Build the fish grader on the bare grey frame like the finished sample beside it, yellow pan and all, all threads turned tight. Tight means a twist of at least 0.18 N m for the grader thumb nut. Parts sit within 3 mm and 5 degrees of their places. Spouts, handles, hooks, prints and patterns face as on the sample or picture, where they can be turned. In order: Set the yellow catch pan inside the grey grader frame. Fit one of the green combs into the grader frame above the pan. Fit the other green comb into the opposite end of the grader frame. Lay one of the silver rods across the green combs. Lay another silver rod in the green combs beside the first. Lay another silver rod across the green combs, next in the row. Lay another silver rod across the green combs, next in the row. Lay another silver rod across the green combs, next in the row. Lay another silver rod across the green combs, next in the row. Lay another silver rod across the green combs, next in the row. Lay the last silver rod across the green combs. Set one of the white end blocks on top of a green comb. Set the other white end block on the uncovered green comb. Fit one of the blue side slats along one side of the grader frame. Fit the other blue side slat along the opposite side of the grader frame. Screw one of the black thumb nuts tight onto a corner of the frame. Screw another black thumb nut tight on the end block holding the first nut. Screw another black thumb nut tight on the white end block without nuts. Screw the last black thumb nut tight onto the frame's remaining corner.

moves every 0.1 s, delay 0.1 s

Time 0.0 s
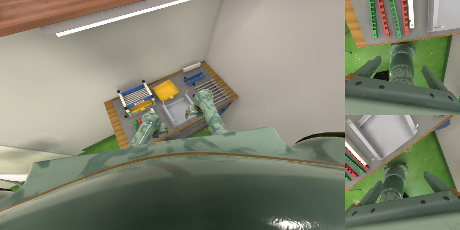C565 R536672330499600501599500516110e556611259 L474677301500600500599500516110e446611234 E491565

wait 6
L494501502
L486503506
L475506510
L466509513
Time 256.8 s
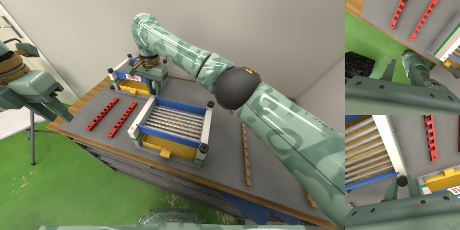C550 R479580348499600500418499557025e535539303 L424560299501600502600499500036e367519254 E500550

R502499499500554499500
R502499499499554499500e503489500
R502499499499555499500
R502499499499555499500
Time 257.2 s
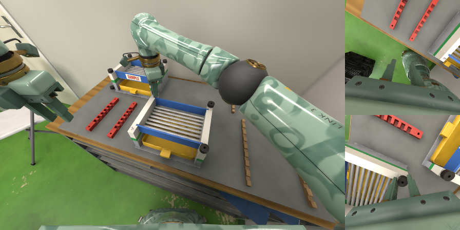C550 R479580348499600500486499599025e536535303 L424560299501600502600499500036e367519254 E500550

R502499499499555499500
R502499498499555500500
R502499498499555500500
R502499498499555500500
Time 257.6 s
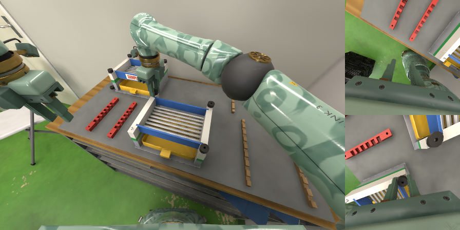C550 R479580348500600501564500577025e536532303 L424560299501600502600499500036e367519254 E500550

R502499498499554500500
R501498498499554500500
R501498497499555500500e500488498
R501498497499555500500
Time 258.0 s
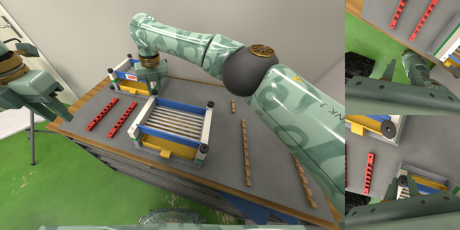C550 R479580348500600501600500505025e536528302 L424560299501600502600499500036e367519254 E500550

R501498497499554500500
R501498497499554501500
R500498497500555501500
R500498498500555500500
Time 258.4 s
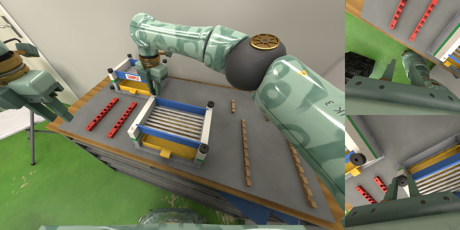C550 R480580348500600500572500431025e536525302 L424560299501600502600499500036e367519254 E500550

R500498498500555500500
R500498498500544500500e498490497
R500498498500522500500
R500498499500507500500
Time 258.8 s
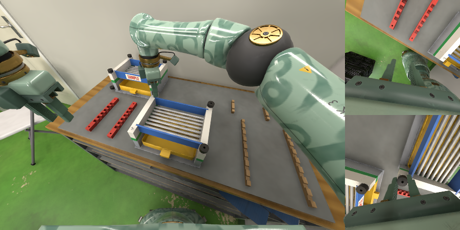C550 R480580348500600500522500403025e535522301 L424561299501600502600499500036e367519254 E500550

hold
hold
R501498499500502500511
hold
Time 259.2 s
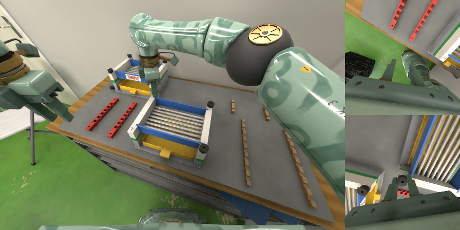C550 R479580348500600500521500402036e535522301 L424561299501600502600499500036e367519254 E500550

hold
R500500499
R500495499500500500500
R500487499
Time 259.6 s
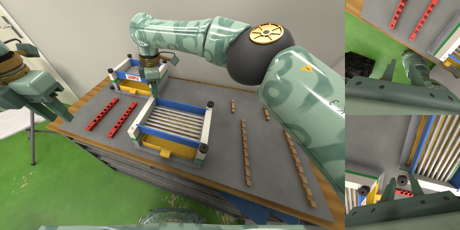C550 R480579348500600500520500402036e535521301 L424561299501600502600499500036e367519254 E500550

R506479496500498500500
R514475492500494500500
R526478487500490500500
R538486481500485500500
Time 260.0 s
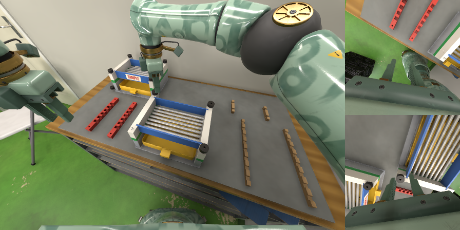C550 R486570345500600500528500404036e544514302 L424561299501600502600499500036e367520254 E500550

R546492477499482500500
R548494475499481500500
R548494475499482500500
R549494475499482500500
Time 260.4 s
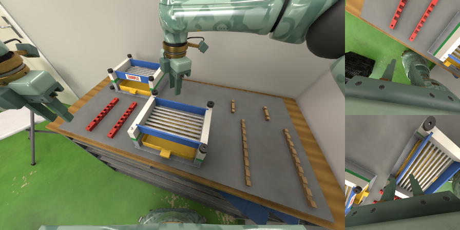C550 R506567335499600501553501415036e570509301 L424561299501600502600499500036e367520254 E500550

R549495475499481499500
R548495475499481499500
R548495476499481500500
R549495476499481500500
